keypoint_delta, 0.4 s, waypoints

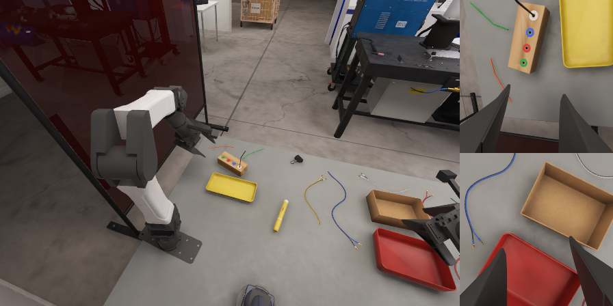R 511 516 256, -8 91 42, 92 -10 37, 75. L -78 515 517, 36 91 20, -54 38 -75, 60. Camera 646, 0 72 69, 100 0 0

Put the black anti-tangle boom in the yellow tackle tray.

L517503486485500545533488469
